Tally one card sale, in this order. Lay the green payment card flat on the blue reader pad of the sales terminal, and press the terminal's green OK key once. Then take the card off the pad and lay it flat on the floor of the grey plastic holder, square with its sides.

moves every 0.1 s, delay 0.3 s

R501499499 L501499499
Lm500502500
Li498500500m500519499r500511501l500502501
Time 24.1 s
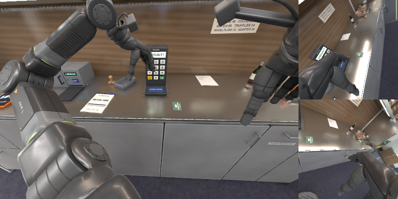C536 R556537299500600500574500567096t515488623i521606624m504606625r487607622l472604602e593501225 L491541356500600500426500433096t515512623i521394624m504394625r487393622l472396602e407532326

Li496500500m500544485r500542494l502524507
Li495500500m501555462r502563467l506554496
Lm502540457r503550448l507560468
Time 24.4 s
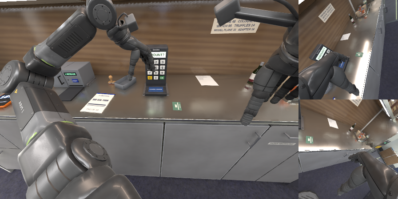C536 R556537299500600500574500567096t515488623i521606624m504606625r487607622l472604602e593501225 L491541356500600500426500433096t515512623i521394624m504400625r487396622l472396603e407532327

Li498500500m502517470l505537455
Ll501511465
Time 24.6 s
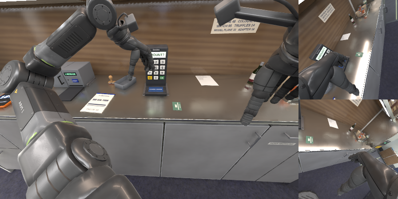C536 R556537299500600500574500567096t515488623i521606624m504606625r487607622l472604602e592501225 L491541356500600500426500433080t515512623i517394624m504440608r488438613l474424609e407532327

Lm500501494l500500486
Li500501500m500500495r500499495l500499494
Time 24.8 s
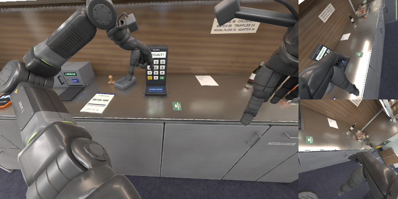C536 R556537299500600500574500567096t515488623i521606624m504606625r487607622l472604602e593501225 L491541356500600500426500433071t515512623i516396624m506456582r490460575l479462576e407532327

L504502501500501500500t500494501i500506501
L508508504500503500500t500489501i500511501
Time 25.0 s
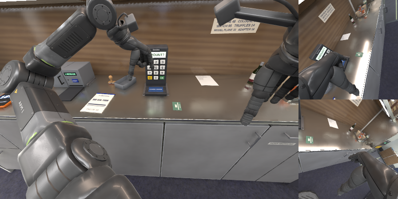C536 R556537299500600500574500567096t515488623i521606624m504606625r487607622l472604602e593501225 L491541356500600500426500433072t515512623i515395624m506457578r490461570l478462563e407532327

L515518510500507500500t500488501i500514498
L523528515500511500500t500489499i500514492
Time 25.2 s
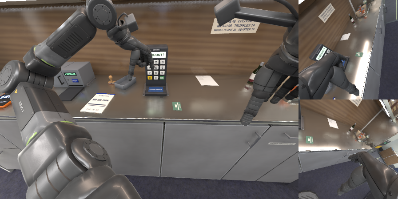C536 R556537299500600500574500567096t515488623i521606624m504606625r487607622l472604602e593501225 L491541356500600500426500433069t515511623i515397624m506457575r490460567l478461560e407532327

L529535519500513500500t500489493i500507494
L532538520500514500500t500492492i500504493
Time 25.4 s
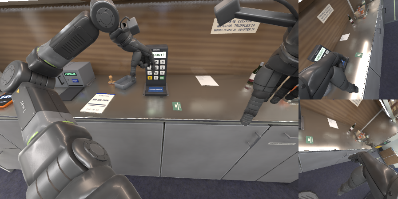C536 R556537299500600500574500567096t515488623i521606624m504606625r487607622l472604602e593501225 L494545358500600500423500437055t515502624i515407625m506457574r490460566l479461560e408534328

L532539521501515500500t500497494i500502496
L532539521501515500500t500498495i500501498
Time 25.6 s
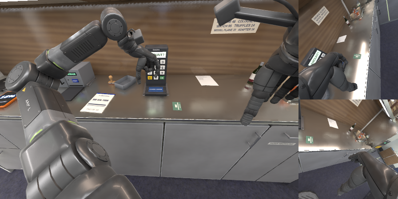C536 R556537298500600500574500567096t515488623i521606624m504606625r487607622l472604602e593501225 L500552362500600499417500444044t515494623i516415619m506457574r490460566l479461560e410534330

L532540521501515499500t500496498i500504500m500500499r500500499l500500499
L532539521500515499500t499499498i499500500m500499500r499500500l501500500
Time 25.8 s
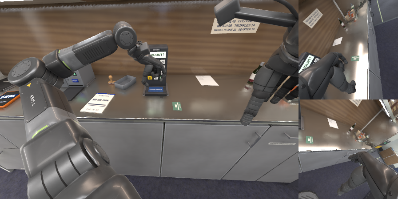C536 R556537298500600500574500567096t515488623i521606624m504606625r487607622l472604602e592501225 L506561367499600499411499454039t515491617i516417616m506457574r490460566l479461560e414530332

L531539521500515499500t499500498i499500498m500500501r499500500
L532539521501515499500i500498499m500500501r500500501
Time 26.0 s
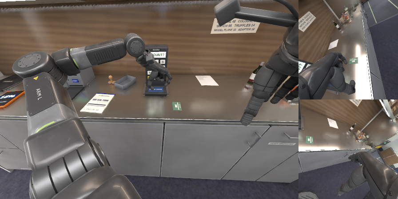C536 R556537298500600500574500567096t515488623i521606624m504606625r487607622l472604602e592501225 L513570371499600500407499464037t516489615i516418615m506457574r490460566l478461560e419527335

L532539520501515499500
L532538520501515499500
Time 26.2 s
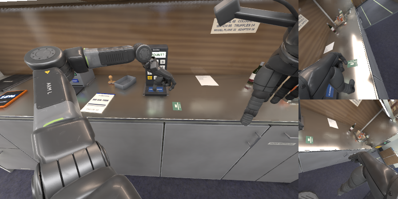C536 R556537298500600500574500567096t515488623i521606624m504606625r487607622l472604602e592501225 L519578376499600499403499475037t515489614i515418615m506456574r490460566l479461560e427524339

L531538520500515499500
L529536519500514499500r500500499
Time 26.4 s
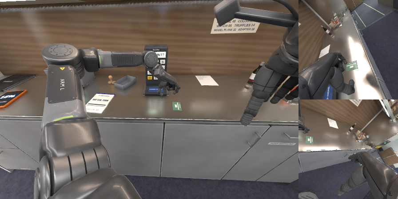C536 R556537298500600500574500567096t515488623i521606624m504606625r487607622l472604602e592501225 L526587380499600500401499486037t515489613i515417614m506456575r490460567l479461560e435525343

L525530515501511499500
L518520510501508499500
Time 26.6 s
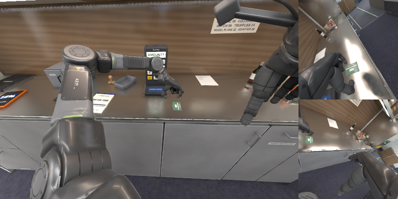C536 R556537298500600500574500567096t515488623i521606624m504606625r487607622l472604602e592501225 L532595385499600499400499497037t515489613i515417614m506456575r490460567l479461560e445528347

L509510504
L503502501500502499500
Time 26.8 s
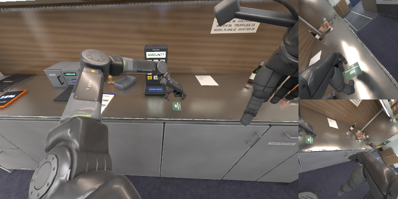C536 R556537298500600500574500567096t515488623i521606624m504606625r487607622l472604602e592501225 L538603389499600500400499505037t515489613i515417614m506456575r490460566l479461560e453533350

R499499498
hold
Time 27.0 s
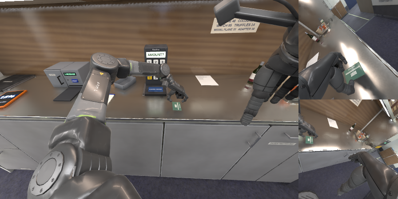C536 R556537298500600500574500567096t515488623i521606624m504606625r487607622l472604602e592501225 L540606390499600500400499509037t515489613i515417614m506456575r490460566l479461560e457535351

L500499498
hold
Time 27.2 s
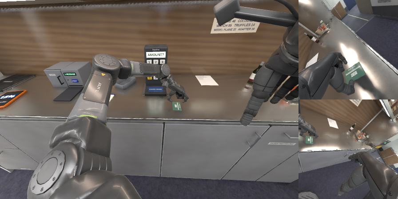C536 R556537298500600500574500567096t515488623i521606624m504606625r487607622l472604602e592501225 L540605390500600499400500510037t515489613i515417614m506456575r490460566l479461560e457536351

L500500498
L500505498
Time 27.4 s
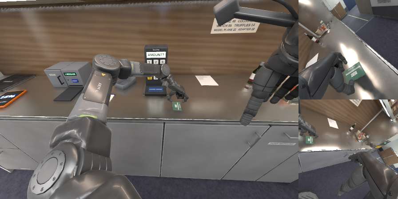C536 R556537299500600500574500567096t515488623i521606624m504606625r487607622l472604602e592501225 L540605390500600500400500510037t515489613i515417614m506456575r490460566l479461560e457536351

L500512498
L500514498e503502500
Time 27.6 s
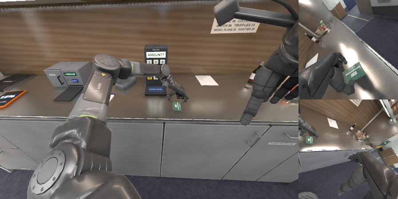C536 R556537299500600500574500567096t515488623i521606624m504606625r487607622l472604602e592501225 L540606390500600500400500510037t515489613i515417614m506456575r490460566l479461560e457536351

L500513498e505500500
L500510498e505499500
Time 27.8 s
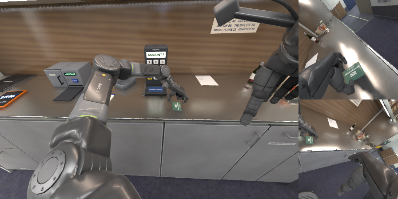C536 R556537299500600500574500567096t515488623i521606624m504606625r487607622l472604602e592501225 L540608390500600499400500510037t515489613i515417614m506456575r490460566l479461560e458537352

L500508498e504500500
L500503499501500500500
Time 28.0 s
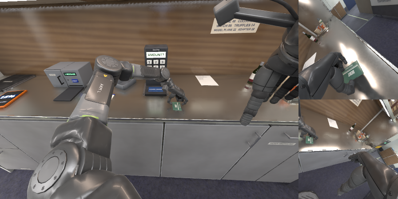C536 R556537299500600500574500567096t515488623i521606624m504606625r487607622l472604602e592501225 L540611390500600500400500510037t515489613i515417614m506456575r490460566l479461560e459537352

hold
hold
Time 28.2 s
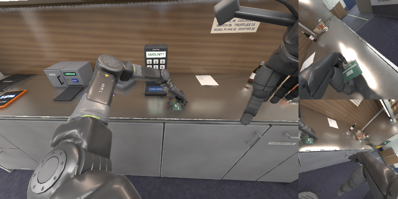C536 R556537299500600500574500567096t515488623i521606624m504606625r487607622l472604602e592501225 L540613390500600500400500510037t515489613i515418614m506456575r490460566l479461560e460537352

L499503499t501500500i499500499
L499505499t501495494i500505493
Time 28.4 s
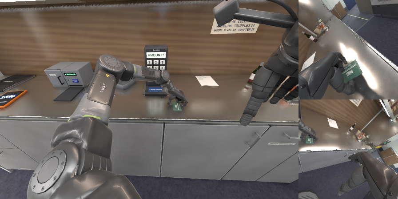C536 R556537299500600500574500567096t515488623i521606624m504606625r487607622l472604602e592502225 L541613390500600500400500510037t515489613i516418614m506456575r490460566l479461560e460537352

L499507499
Lt501495496i501505496
Lt501495499i500504500
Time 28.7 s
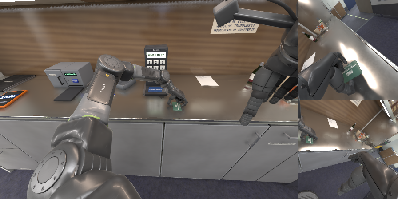C536 R556537299500600500574500567096t515488623i521606624m504606625r487607622l472604602e592502225 L540614390500600500400500510035t515488611i515419612m506456575r490460566l479461560e460537352

L500498498t500498500i500502500m500500499l500500499
L500494498t500496499i500504499m500500497r500500497l500500497
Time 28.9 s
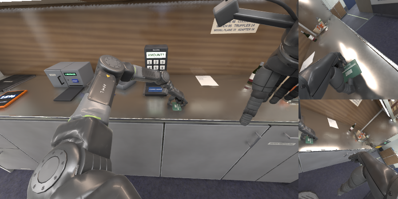C536 R556537299500600500574500567096t515488623i521606624m504606625r487607622l472604602e592502225 L540615390500600500400500510030t515485607i516422608m506456575r490460566l479461560e460537352

L500491498e499493498
L500487498m500500497r500500497l501500497
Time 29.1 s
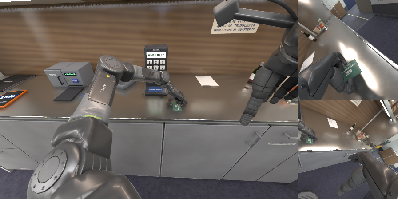C536 R556537299500600500574500567096t515488623i521606624m504606625r487607622l472604602e592502225 L540615390500600500400500510030t516484607i516422608m506456575r490460566l479461560e460537352

L500484498i501505499m500500497r500500497l501499497
L500483498
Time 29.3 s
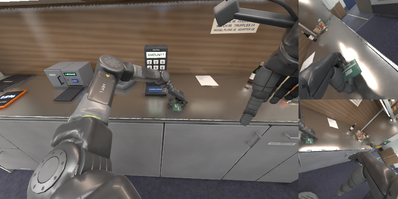C536 R556537299500600500574500567096t515488623i521606624m504606625r487607622l472604602e592501225 L540613390500600500400500510030t516484607i516421608m506456572r490460564l479461557e460536351

L500489499m500500497r500500497l500500498
L500495499m500500497l500500498
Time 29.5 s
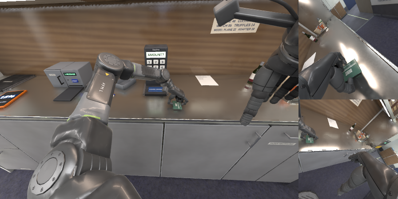C536 R556537299500600500574500567096t515488623i521606624m504606625r487607622l472604602e592501225 L540610390500600500400500510030t516484607i516421608m506456571r490460562l479461556e459534351

hold
Lm500500497r500499498l500499499
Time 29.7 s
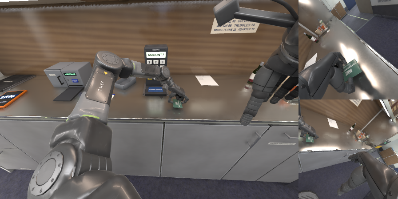C536 R556537299500600500574500567096t515488623i521606624m504606625r487607622l472604602e592501225 L540608390500600500400500510030t516484607i516421608m506456569r490460560l479460554e459533351

hold
hold
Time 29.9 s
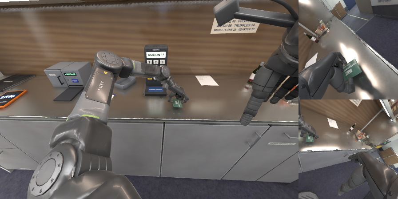C536 R556537299500600500574500567096t515488623i521606624m504606625r487607622l472604602e592501225 L540608390500600500400500510030t516484607i516421608m506456567r490460559l479460553e459533351

L499498497m500499499r499498499l500499499
L499497497
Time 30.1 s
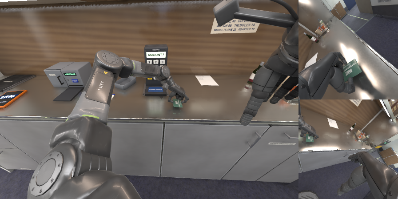C536 R556537299500600500574500567096t515488623i521606624m504606625r487607622l472604602e592501225 L540608390500600500400500510030t516484607i516421608m506456565r490459558l479459553e459533351

hold
hold
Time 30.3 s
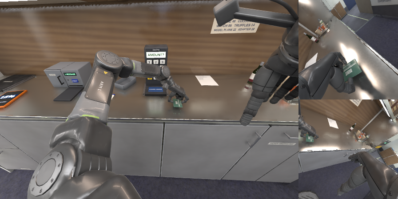C536 R556537299500600500574500567096t515488623i521606624m504606625r487607622l472604602e592501225 L540608390500600500400500510030t516484607i516421608m506456565r490459558l478459552e459533351

hold
L499494498500496500500
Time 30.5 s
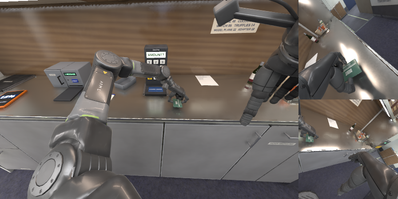C536 R556537299500600500574500567096t515488623i521606624m504606625r487607622l472604602e592501225 L540607390500600500400500510030t516484607i516421608m506455564r490458557l478458552e459533351

L498489499500492500500
L495482500500484500500
L491478502500478500500
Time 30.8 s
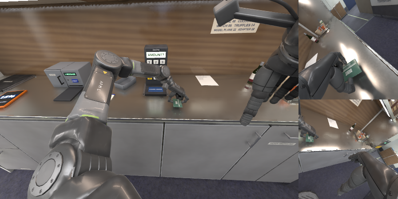C536 R556537299500600500574500567096t515488623i521606624m504606625r487607622l472604602e592501225 L540607390500600500400500509030t516484607i516421608m506455564r490458557l478458552e458532351

L487479507500473500500
L484484512500471500500e493473488
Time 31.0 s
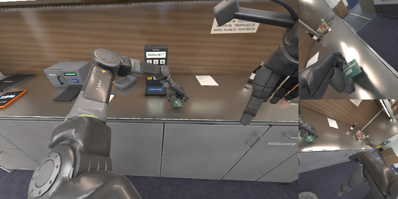C536 R556537299500600500574500567096t515488623i521606624m504606625r487607622l472604602e592501225 L539605390500600500400500501030t516484607i516421608m506455564r490458557l478458552e456528349

L481491517500470500500e498477489
L479497521500470500500e505478490
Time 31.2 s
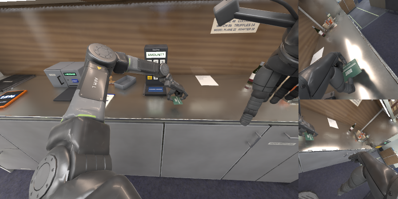C536 R556537299500600500574500567096t515488623i521606624m504606625r487607622l472604602e592501225 L537600391500600500401500483030t516484607i516421608m506455564r490458557l478458552e454522347

L477501524500470501500e511479490
L477502525501470501500e517482492
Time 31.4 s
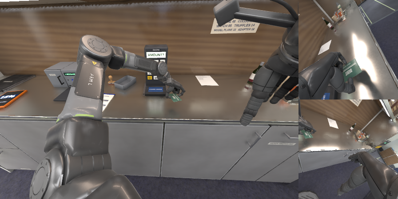C536 R556537299500600500574500567096t515488623i521606624m504606625r487607622l472604602e592502225 L534597394500600500407500462030t516484607i516421608m506455564r490458557l478458552e453517345

L477504525501470501500e520487494
L477504525500470500500e522490495
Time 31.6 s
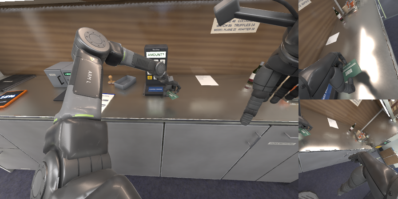C536 R556537299500600500574500567096t515488623i521606624m504606625r487607622l472604602e592501225 L529597399500600499418500443030t516483607i516421608m506455564r490458557l478458552e455512342

L476504525500469500500e523494497
L476503525501470500500e520499500
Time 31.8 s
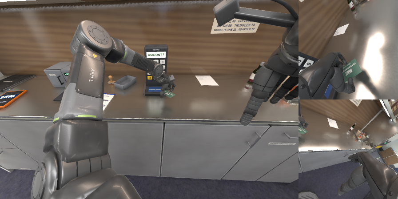C536 R556537299500600500574500567096t515488623i521606624m504606625r487607622l472604602e592501225 L524598405500600500433500426030t516484607i516421608m506455564r490458557l478458552e459510341

L478503523501472500500e514504502
L480503521500474500500e511509505
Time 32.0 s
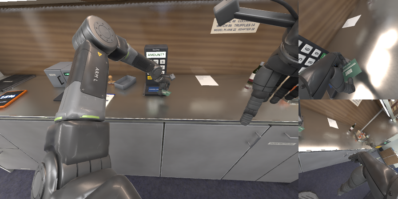C536 R556537299500600500574500567096t515488623i521606624m504606625r487607622l472604602e592501225 L518600410500600499451499413030t516483607i516421608m506455564r490458557l478458552e464508340

L485502515500481500500e506509505
L491500509501488500500e503506504
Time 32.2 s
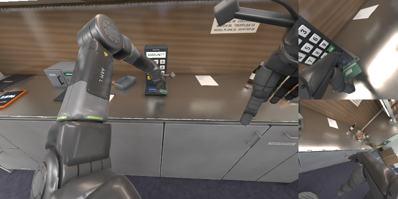C536 R556537299500600500574500567096t515488623i521606624m504606625r487607622l472604602e592502225 L513601416500600500470500405030t516483607i516421608m506455564r490458557l478458552e466509341

Le502503502
L499498499
